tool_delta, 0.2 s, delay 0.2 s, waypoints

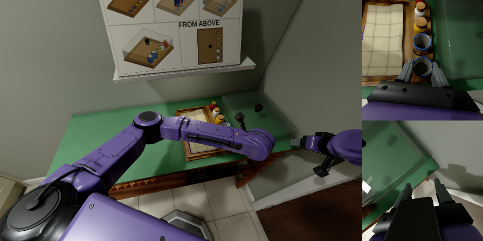R 494 493 282, 18 84 51, 95 0 -32, 60. L 221 518 335, -1 79 62, 100 0 1, 45. Base. Head 19 50. Camera 583, 0 77 64, 100 0 0

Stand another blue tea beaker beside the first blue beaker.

R508502499500500499497 L499500489500499500514 B500500500
